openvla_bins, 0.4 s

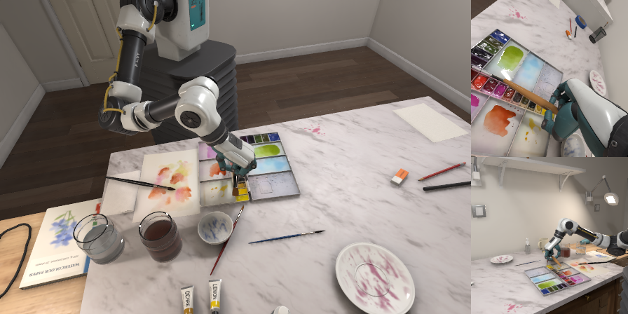R 0 43 691, -11 73 68, 99 11 5, 4, tips 18 33 106, 19 59 107, 6 45 62, -10 43 56, -22 42 51. Camera 577, -5 -71 -70

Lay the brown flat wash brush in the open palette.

88 118 162 129 95 124 1 128 128 128 128 128 128 128 128 128 128 128 128 128 128 128
